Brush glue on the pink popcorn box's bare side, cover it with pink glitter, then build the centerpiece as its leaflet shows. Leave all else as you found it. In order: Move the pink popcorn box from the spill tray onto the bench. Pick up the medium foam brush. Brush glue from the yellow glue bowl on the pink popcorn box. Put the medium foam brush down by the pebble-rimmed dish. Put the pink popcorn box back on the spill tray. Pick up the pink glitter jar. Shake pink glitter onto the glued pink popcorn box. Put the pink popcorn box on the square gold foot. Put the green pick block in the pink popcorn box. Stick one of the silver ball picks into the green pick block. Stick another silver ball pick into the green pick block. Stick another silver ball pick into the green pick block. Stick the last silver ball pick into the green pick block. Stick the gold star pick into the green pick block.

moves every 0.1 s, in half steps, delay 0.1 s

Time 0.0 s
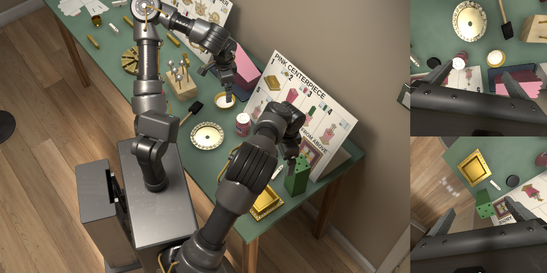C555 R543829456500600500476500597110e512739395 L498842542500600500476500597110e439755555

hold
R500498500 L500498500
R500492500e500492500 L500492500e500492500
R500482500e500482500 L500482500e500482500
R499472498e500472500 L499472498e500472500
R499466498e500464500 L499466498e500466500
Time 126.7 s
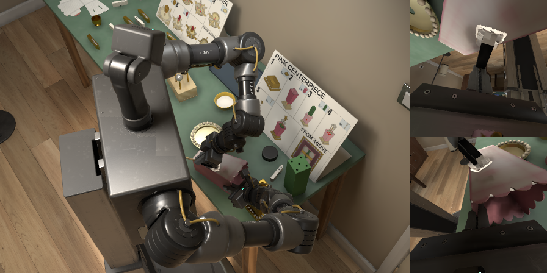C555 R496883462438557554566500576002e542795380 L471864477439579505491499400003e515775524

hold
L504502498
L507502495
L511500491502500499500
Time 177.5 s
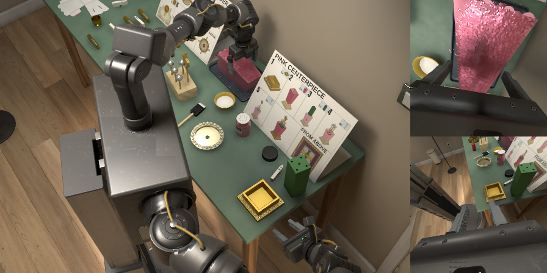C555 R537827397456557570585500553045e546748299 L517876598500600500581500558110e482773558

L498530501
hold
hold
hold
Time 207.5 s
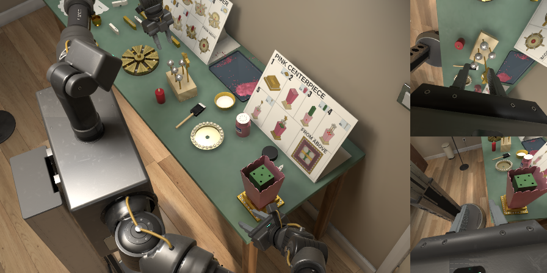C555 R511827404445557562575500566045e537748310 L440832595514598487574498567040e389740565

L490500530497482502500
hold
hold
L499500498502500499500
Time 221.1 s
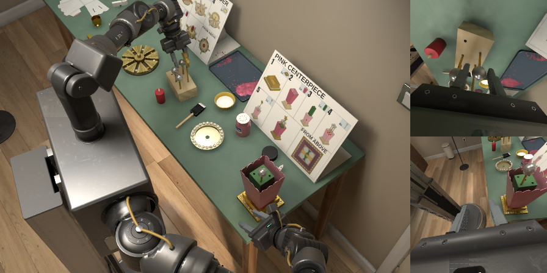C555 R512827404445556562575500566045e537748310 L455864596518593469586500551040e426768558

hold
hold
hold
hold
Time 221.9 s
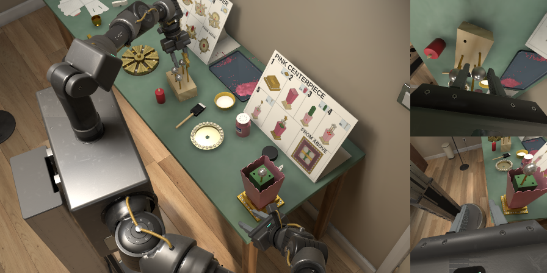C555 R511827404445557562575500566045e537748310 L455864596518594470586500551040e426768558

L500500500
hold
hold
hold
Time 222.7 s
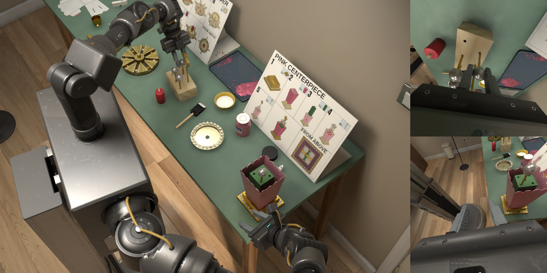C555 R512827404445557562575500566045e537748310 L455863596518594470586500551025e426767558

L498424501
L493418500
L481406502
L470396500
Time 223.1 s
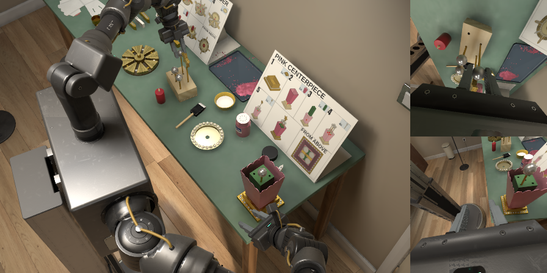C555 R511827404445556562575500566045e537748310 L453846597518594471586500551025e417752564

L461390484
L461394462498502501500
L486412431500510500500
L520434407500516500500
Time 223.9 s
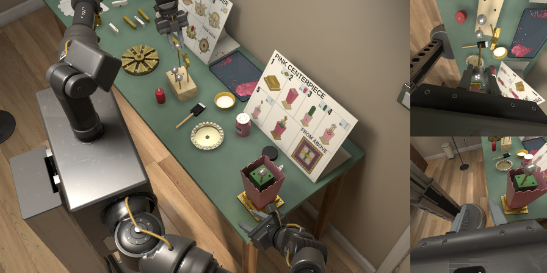C555 R512826404445556562575500566045e537748310 L460819570512595470594499535025e399735566

L591484414500524500500
L592484416500524500500
L592484413500522500500
L591484409500522500500
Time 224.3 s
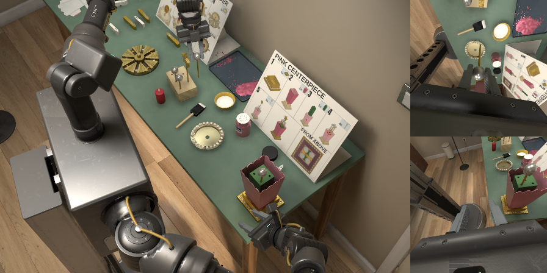C555 R511826404445557562575500566045e537748310 L477816555507595470598500521025e411734565

L585486406500520500500e592482476
L580486403500520500500e592486473
L571486399500520500500e594490465
L566488395500520500500
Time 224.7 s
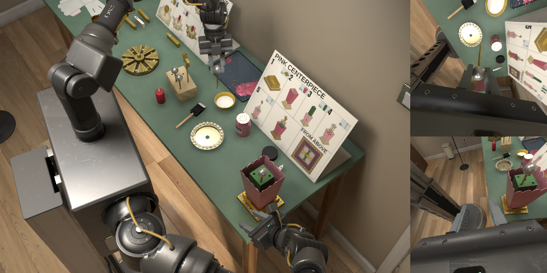C555 R512826404445556562575499566045e537747310 L496812533501595469600500505025e435730559

L561490392500522500500
L559486388500522500500
L551490384498520501500
L543490380498520501500
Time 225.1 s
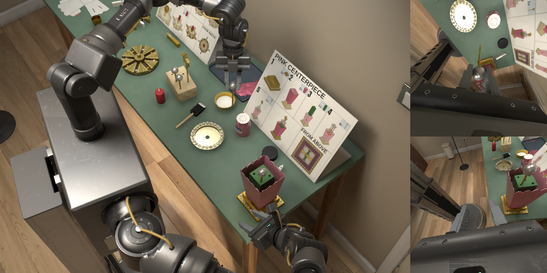C555 R512827404445557562575500566045e537748310 L508810510496595470599501490025e453730549

L536490378497522500500e576492441
L533490378497524500500
L534490379497524500500
L539492383498522501500
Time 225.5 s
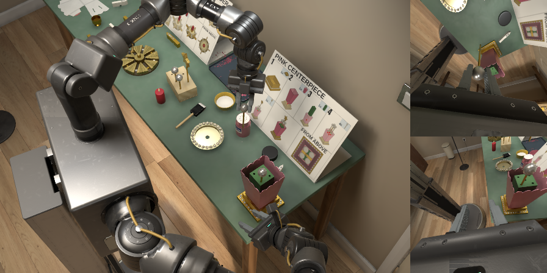C555 R511827404445557562575500566045e537748310 L515808485491595470596501473025e469729536

L546496385498522501500
L552500386497524500500
L557504392496522501500
L555508401496520501500
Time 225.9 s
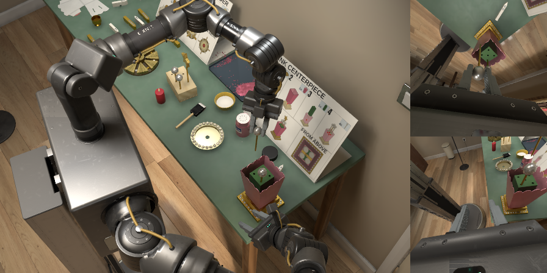C555 R512827404445557562575500566045e537748310 L525808462485594470591501458025e484729515

L547510420497516500500
L535508444499512498500
L518504471499506498500
hold
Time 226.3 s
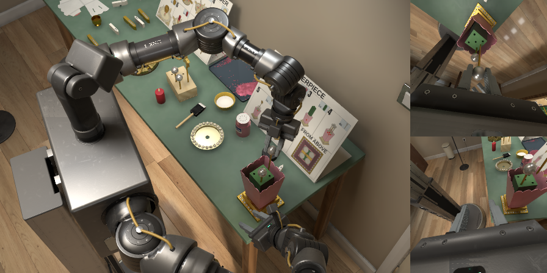C555 R512827404445556562575500566045e537748310 L533810449481594470586501450025e491729497

L500500503
hold
hold
hold
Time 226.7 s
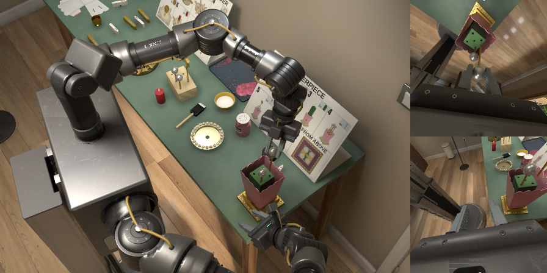C555 R511827404445557562575500566045e537748310 L533810449482594470587500450025e491730498

hold
hold
L498500501
hold
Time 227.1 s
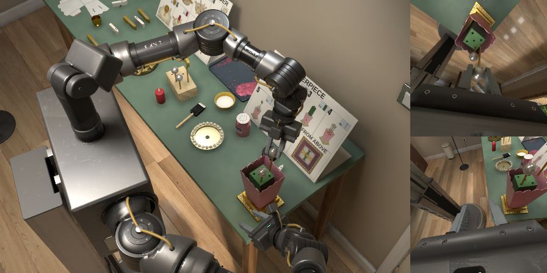C555 R512827404445556562575500566045e537748310 L533810449482594470587501450025e491730498

hold
hold
L500522497
L502542499
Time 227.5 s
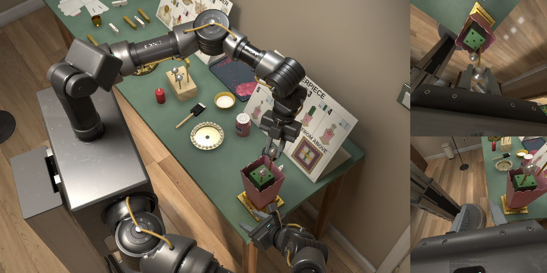C555 R511827404445556562575500566045e537748310 L533811449482594470587501450025e492730497

L502550499
L500544500
L500550500e501528494
L500560500e503530490
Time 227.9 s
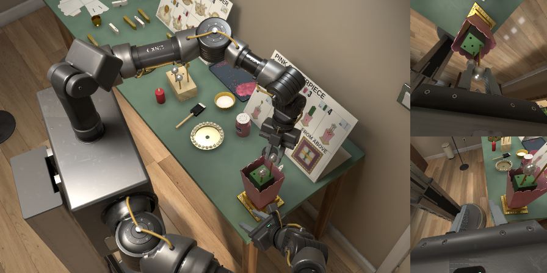C555 R512827404445557562575500566045e537748310 L533822449482594470587501450025e492737496

L500560500e504536489
L500552500
L498532501
hold
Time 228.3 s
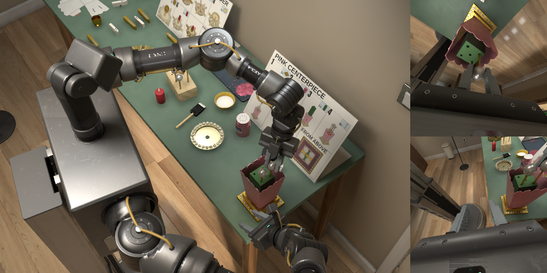C555 R512827404445556562575500566045e537748310 L533831448482594470586501450025e493742494

hold
hold
hold
hold
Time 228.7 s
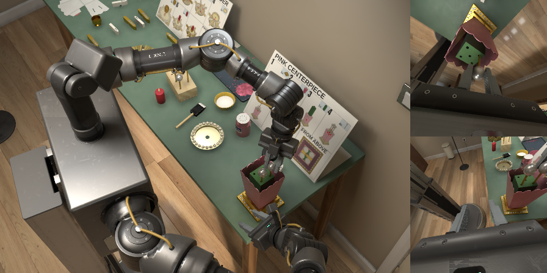C555 R511827404445557562575500566045e537748310 L533832449482594470587501450025e493743494

hold
hold
L500500500500500500514
hold
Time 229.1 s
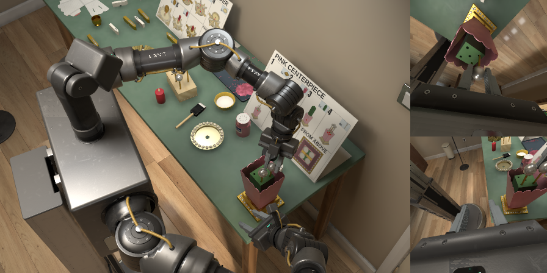C555 R512827404445556562575500566045e537748310 L533832449482594470587501450025e493743494

hold
hold
hold
hold
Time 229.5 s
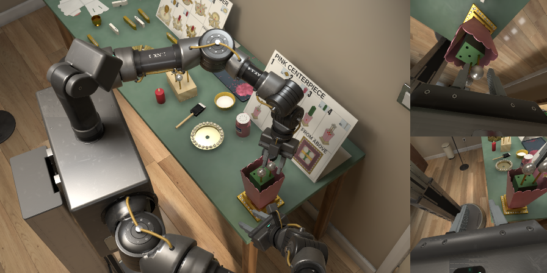C555 R512827404445556562575500566045e537748310 L533832449482594470587501450039e493743494

hold
hold
hold
hold
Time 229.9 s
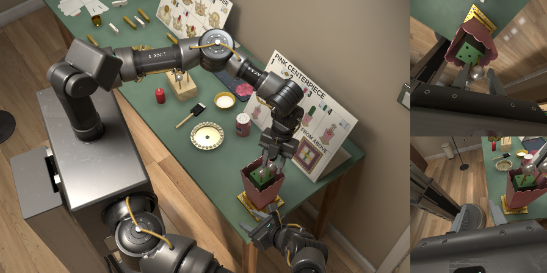C555 R512827404445556562575500566045e537748310 L533832448482594470587501450039e493743494

hold
hold
L498466501
L496436505
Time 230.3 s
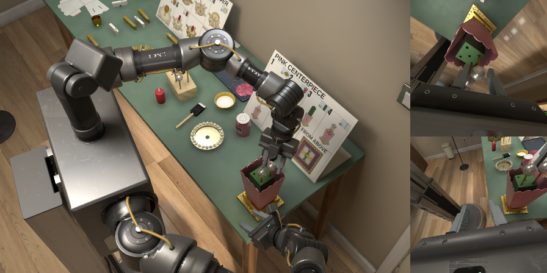C555 R512827404445556562575500566045e537748310 L533832449482594470587501450039e493743494

L482422529502492499500
L462434556504480499500
L445458586507470500500
L437486605507464500500
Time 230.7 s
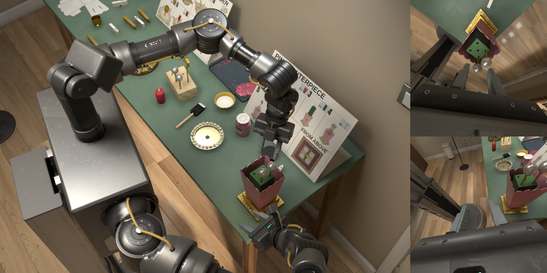C555 R512827404445556562575500566045e537748310 L528817456486595471591501458039e489735505

L439504616507462500500e428502624
L448508617507460500500e424502605
L456508618506460501500e422500599
L460508620506460501500
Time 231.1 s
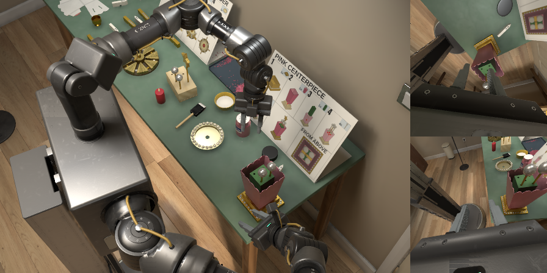C555 R511827404445557562575500566045e537748310 L516818482495596473599502488039e471735535

L467508625504460499500
L466512628504462499500
L462512626503464498500
L457510622503464498500
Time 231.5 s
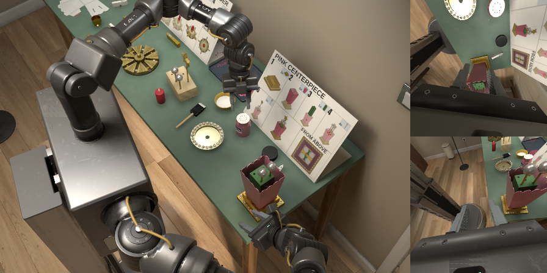C555 R512827404445556562575500566045e537748310 L510820505502597475599501512039e458736547

L451510617502464499500
L445510614502466499500
Re501500502 L437512610500466497500e398502541
L432512606500466497500
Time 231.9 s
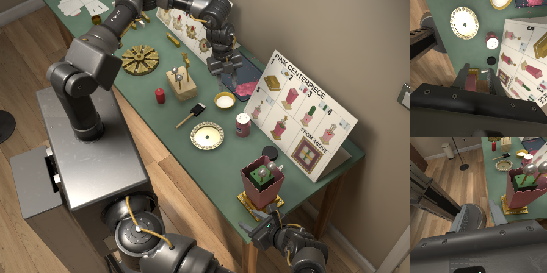C555 R512827404445556562575500566045e537748310 L498822531511597478592499539039e433738560

L425512604500466497500
L420512600499466496500
L415512594499466496500
L410514590498466497500
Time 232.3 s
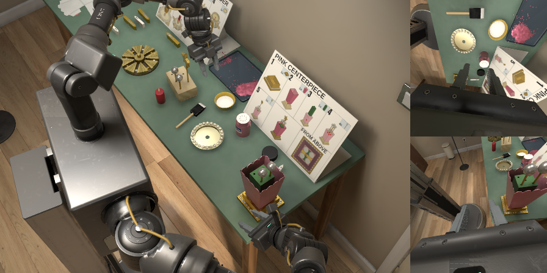C555 R511827404445556562575500566045e537747310 L482825552518596480580497560039e411740565

L405516584496464495500
L402516579496464495500
L398516574495462496500
L401516575494462495500
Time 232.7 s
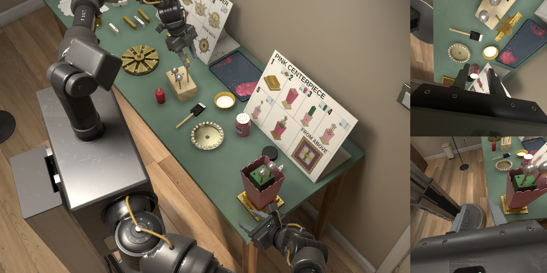C555 R511827404445556562575500566045e537747310 L462828569526595483562497579039e388742565

L408518577494462495500
L416520578494464495500
L433516568494470495500
L453512550496478495500
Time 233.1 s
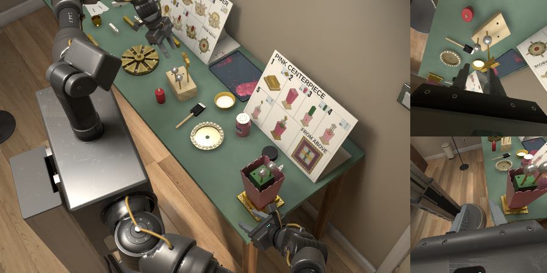C555 R511826404445557562575500566045e537747310 L446832582533593486542499591039e376742563

L476506528499488498500
hold
hold
hold
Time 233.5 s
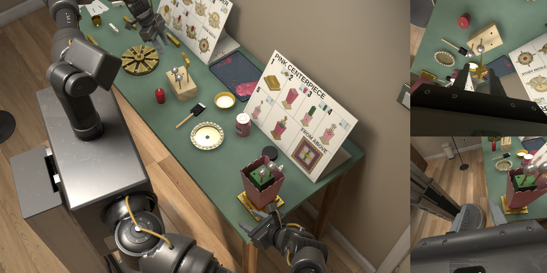C555 R511827404445557562575500566045e537747310 L442833588535593487535500594039e373742562

hold
L506532498e510516503
L513566498
L522596496
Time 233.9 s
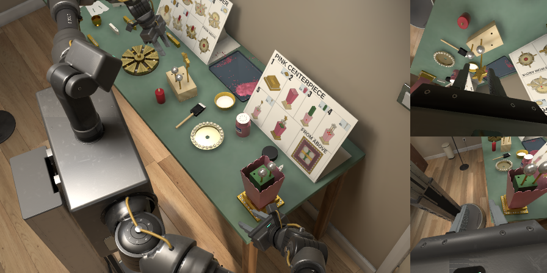C555 R511827404445557562575500566045e537748310 L443839587535593487535500594039e375745562

L526604495
L521598494500498500500
L514576495
L509558496
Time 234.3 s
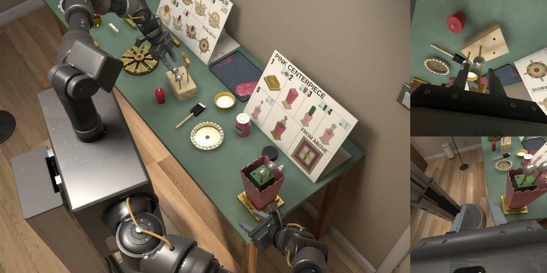C555 R512827404445557562575500566045e537748310 L447857586535593487535501594039e384750564

L506544495
L505526496
hold
hold
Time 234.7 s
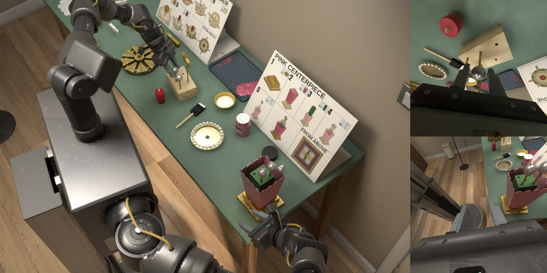C555 R511827404445557562575500566045e537748310 L448864586535593487535500594039e389755564

hold
hold
L500500500500500500482
hold
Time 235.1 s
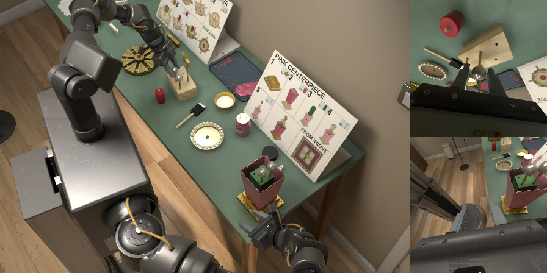C555 R511827404445557562575500566045e537748310 L448864586535593487535500594039e389756564

L500500500
hold
hold
hold
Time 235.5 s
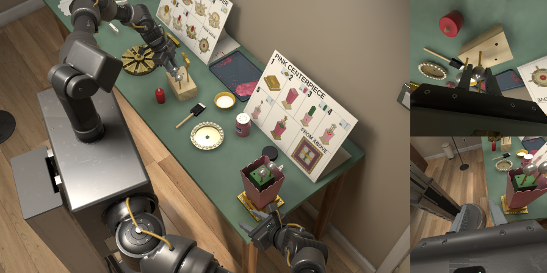C555 R511827404445557562575500566045e537748310 L448864586535593487535500594026e389756564

hold
hold
L500472500
L500444500
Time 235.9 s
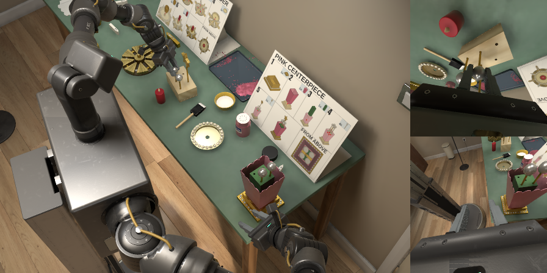C555 R511827404445557562575500566045e537748310 L448864586535593487535500594025e389756564

L498426501
L494422499500502500500
L486410501
L478396501
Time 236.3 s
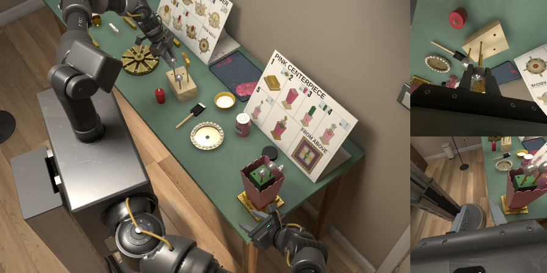C555 R511827404445556562575500566045e537748310 L447847586535593487535499594025e380747563

L485386494
L501386482498504501500
L532410453500508503500
L563440428500512503500
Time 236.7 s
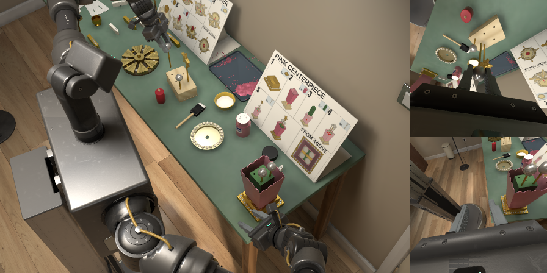C555 R511826404445557562575500566045e537748310 L447825582534593487537499593025e372742562

L587464419501514502500
L598474421500516500500
L599478425498516501500e580494517
L599480425498514501500
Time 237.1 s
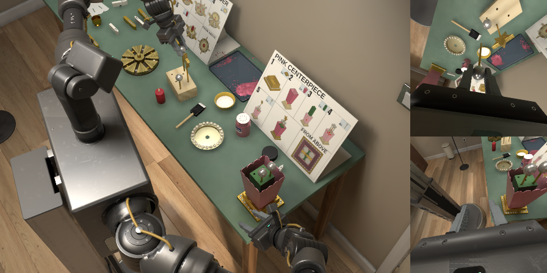C555 R512827404445557562575500566045e537748310 L466819566532593484547500589025e385742565

L597478422500514500500
L593482417500514500500
L590482413500512500500
L584484409500512500500
